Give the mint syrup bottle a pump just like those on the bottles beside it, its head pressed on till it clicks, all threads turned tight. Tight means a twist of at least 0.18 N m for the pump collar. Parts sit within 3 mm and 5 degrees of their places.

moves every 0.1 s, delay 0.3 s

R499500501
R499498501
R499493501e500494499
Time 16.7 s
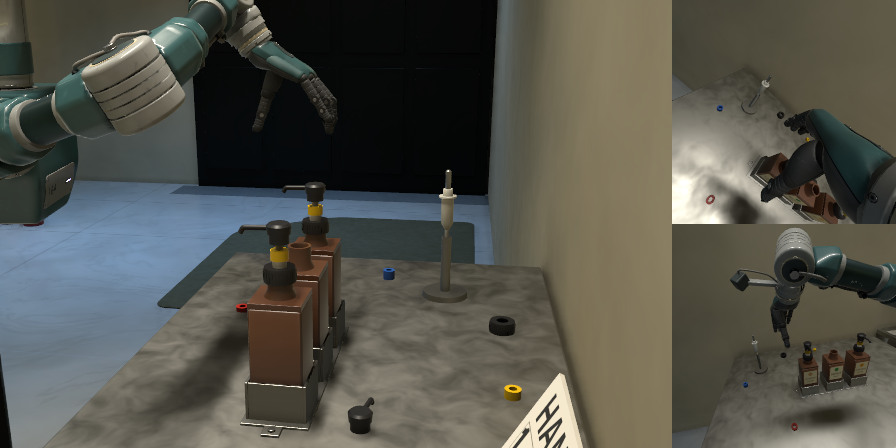C515 R481543562499600499600501499096t515488623i521606624m504606625r487607622l472604602e436521485

R499486501e500487499
R499480501e500481499
R499476501e500478500
R499471501e500475501
R498472502e500475501
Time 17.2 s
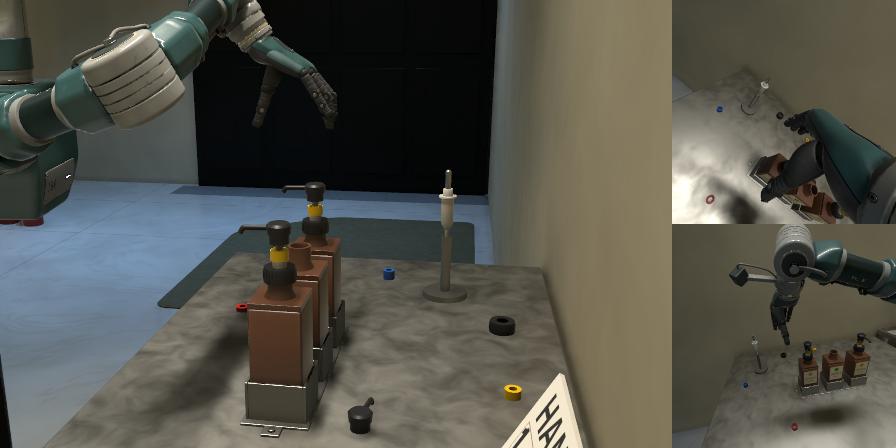C515 R481540562499600500600501499096t515488623i521606624m504606625r487607622l472604602e436518485

R498474501e500476500
R499477501e500478499
R499478501e500479499
R499479501e500479499
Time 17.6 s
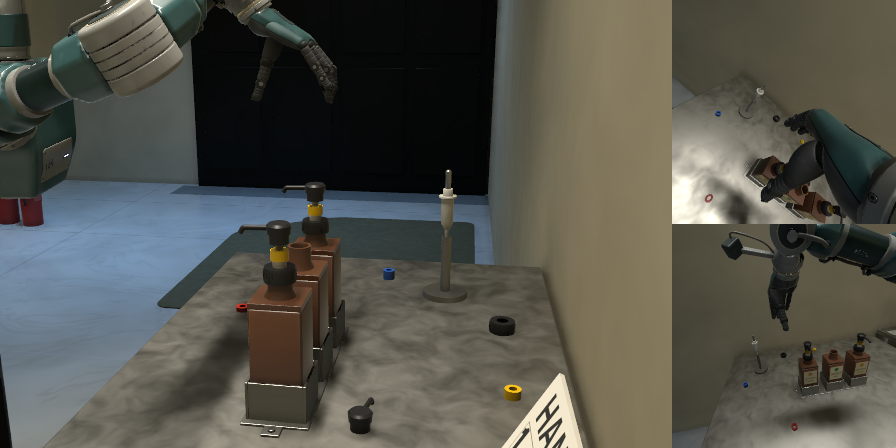C515 R481530562499600500600501499096t515488623i521606624m504606625r487607622l472604602e436508486

R499477501e500478500
R499477501e500479500
R498479502e500480500
R498480502e500481499
